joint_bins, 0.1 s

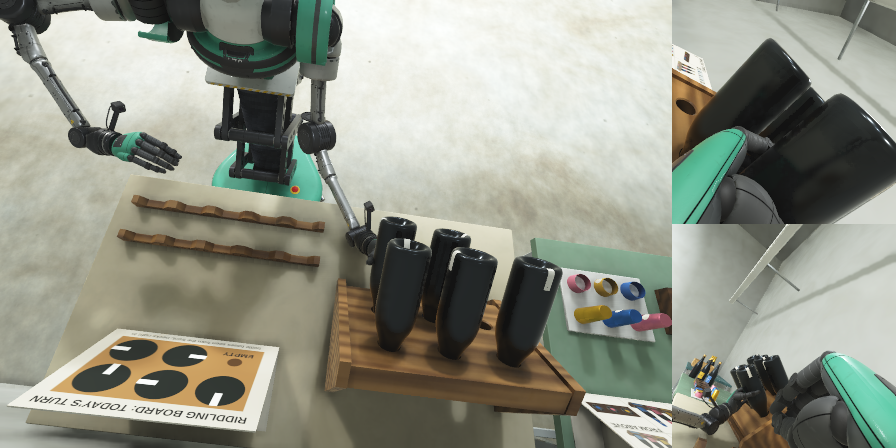R joints 102 76 -120 116 26 48 54, 419 -102 215, 9 87 -48, 22 45 87, 0, tips 15 45 122, 21 55 125, 4 49 125, -12 51 122, -28 53 110. L joints 37 -1 39 60 164 -52 -69, 621 461 211, 66 -22 72, -13 -98 -18, 83, tips 15 2 125, 20 -101 126, 3 -91 126, -13 -92 122, -28 -95 107. Torso joints 205. Base. Camera 856 283 950, -40 5 -92, -11 99 10

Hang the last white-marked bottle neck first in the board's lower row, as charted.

128 128 128 128 128 128 128 1 128 128 128 128 128 128 128 128 128 128 128 128 128 128 128 132 128 132 121 123 124 128 181 128 128 128 128 128 128 128 128 128 128 128 128 128 128 128 128 128 128 128
